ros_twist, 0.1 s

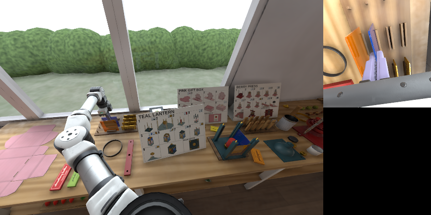R 865 303 116, 4 0 -100, 100 -1 4, 2. Base. Head -7 39. Camera 255 -10 674, 77 -9 -63, -12 -99 0

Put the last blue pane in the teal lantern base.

twist: {linear: {x: -0.003, y: 0.000, z: 0.122}, angular: {x: 0.00, y: 0.00, z: 0.00}}
gripper: {position: 0.000}
cmd_vel: {linear: {x: 0.000, y: 0.000}, angular: {z: 0.00}}
head: {pan: 0.00, tilt: 0.00}
